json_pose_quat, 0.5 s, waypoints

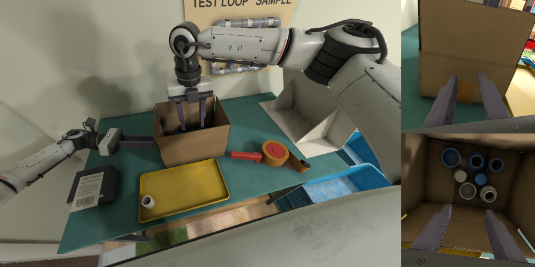R 481 -72 985, -5 0 -100, 1 -100 0, 58. L 520 101 887, -7 -97 -24, -95 -1 32, 35. Base. Head -14 50. Camera 145 -19 1339, 62 -16 -77, -24 -97 0
{"right": {"position": [0.481, -0.072, 0.985], "rotation": [0.001, 1.000, 0.004, -0.024], "gripper": 0.058}, "left": {"position": [0.520, 0.101, 0.887], "rotation": [0.517, 0.623, -0.479, 0.339], "gripper": 0.035}, "base": [0.000, 0.000, 0.000], "head": [-0.245, 0.874]}

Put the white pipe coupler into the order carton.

{"right": {"position": [0.419, -0.006, 1.025], "rotation": [-0.018, 1.000, -0.022, 0.007], "gripper": 0.051}, "left": {"position": [0.520, 0.102, 0.887]}}
